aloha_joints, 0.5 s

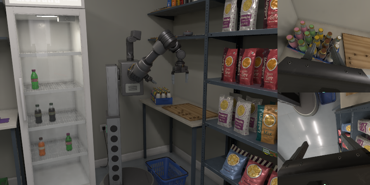R joints 148 40 -125 128 -69 37 -115, 398 -290 1203, -1 0 -100, 96 28 -1, 110. L joints 115 115 -111 110 -41 -13 -92, 406 687 1046, 78 16 -61, 20 -98 -1, 52. Torso joints 787. Base. Camera -184 -2096 1499, 14 97 -20, 99 -15 -2
[2.003, 2.009, -1.945, 1.923, -0.722, -0.222, -1.613, 0.47, 2.584, 0.703, -2.183, 2.237, -1.205, 0.648, -2.007, 1.00, 0.787, 0.000, 0.000, 0.000]

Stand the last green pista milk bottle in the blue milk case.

[1.996, 2.020, -1.956, 1.972, -0.713, -0.247, -1.592, 0.47, 2.585, 0.703, -2.183, 2.236, -1.206, 0.649, -2.008, 1.00, 0.786, 0.000, 0.000, 0.000]
